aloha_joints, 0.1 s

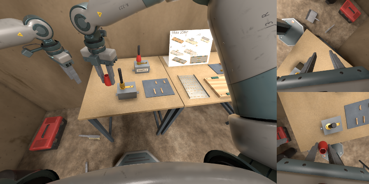R joints 124 -1 -110 96 -56 70 105, 493 117 210, 0 0 -100, -35 -94 0, 41. L joints 110 54 -103 108 -78 90 -168, 569 328 172, 0 0 -100, 63 77 0, 56. Torso joints 685. Camera 132 -4 545, 63 -6 -77, -9 -100 0
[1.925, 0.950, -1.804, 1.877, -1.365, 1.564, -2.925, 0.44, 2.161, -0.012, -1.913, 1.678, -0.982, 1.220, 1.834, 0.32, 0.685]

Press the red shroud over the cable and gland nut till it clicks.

[1.925, 0.950, -1.804, 1.877, -1.365, 1.564, -2.925, 0.44, 2.174, 0.055, -1.898, 1.577, -0.953, 1.331, 1.699, 0.24, 0.685]
